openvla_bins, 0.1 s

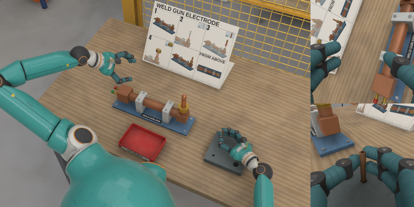R 278 124 1531, -50 -56 66, 86 -42 30, 1, tips 0 -9 145, 12 9 146, -12 10 147. L -101 -135 1492, 72 15 68, -11 99 -9, 56, tips 0 37 145, 12 -36 146, -12 -37 147. Base. Camera 1356, -3 -61 -79

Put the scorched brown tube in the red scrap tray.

125 122 121 126 128 127 0 128 128 128 128 128 128 128 127 127 128 128 128 128 128 128 114 128 128 128 128 128 128 128 128 128 128 128 128
